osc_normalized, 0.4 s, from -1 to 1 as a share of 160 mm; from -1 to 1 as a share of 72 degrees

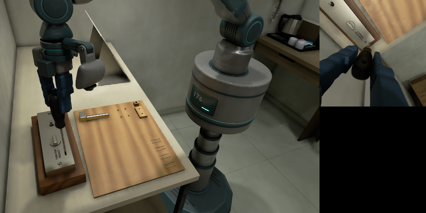R 737 -23 275, 6 10 -99, -39 92 7, 31. Base. Camera 881 483 658, -56 -58 -59, -77 63 11

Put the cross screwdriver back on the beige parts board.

[-0.339, -0.116, 0.061, 0.164, 0.045, -0.359, 0.51, 0.000, 0.000, 0.000]
